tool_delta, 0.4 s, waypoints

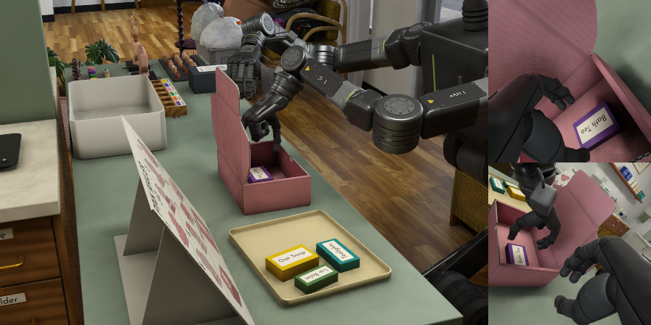R -5 466 1549, -11 93 -36, -26 -38 -89, 25, tips 15 27 124, 24 66 126, 6 67 125, -10 40 67, -21 39 59. L 23 550 1374, 4 99 -15, 96 0 27, 62, tips 14 -8 124, 24 -85 125, 6 -85 125, -10 -42 57, -22 -41 52. Base. Camera 636, -1 39 92, 100 3 0

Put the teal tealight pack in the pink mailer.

R500500500500500500501t500500500i500500500m500500500r500500500l500500500 L344508502499508493519t501509500i500491500m500490500r501502508l502502508 B500500500
